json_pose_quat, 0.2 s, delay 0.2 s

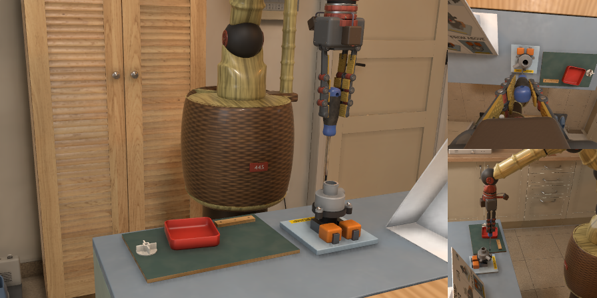R 645 -30 275, -1 0 -100, 18 -98 0, 30. Base. Camera 1520 -568 445, -91 32 -26, 32 95 2
{"arm": {"position": [0.645, -0.030, 0.275], "rotation": [0.001, 0.996, 0.089, -0.006], "gripper": 0.030}, "base": [0.000, 0.000, 0.000]}

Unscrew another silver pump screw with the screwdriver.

{"arm": {"position": [0.653, -0.014, 0.279], "rotation": [-0.002, 0.935, -0.355, -0.008], "gripper": 0.021}}
